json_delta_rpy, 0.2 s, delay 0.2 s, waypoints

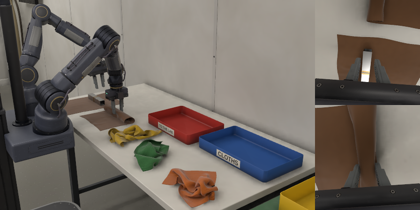R 449 -38 835, 0 0 -100, 100 0 0, 33. L 454 178 922, 10 0 -100, -100 0 -10, 30. Base. Camera -380 -1702 1504, 51 79 -33, 84 -55 -2

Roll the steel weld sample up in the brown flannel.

{"right": {"position": {"x": -1.7, "y": 1.1, "z": 6.0}, "rotation": {"roll": 0.0, "pitch": -8.8, "yaw": 0.0}, "grip": 0.25}, "left": {"position": {"x": 0.0, "y": 0.1, "z": 0.0}, "rotation": {"roll": -0.1, "pitch": -0.2, "yaw": -0.1}}, "base": {"forward": -0.5, "left": 0.0, "turn_left": 0.0}}
